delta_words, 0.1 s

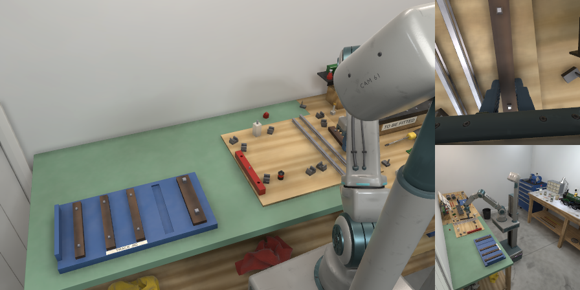R 459 815 992, 0 100 0, 97 0 23, 23. Camera 846, -1 63 78, 100 1 0

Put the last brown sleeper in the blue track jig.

R left 3 up 5 near 1 close 23
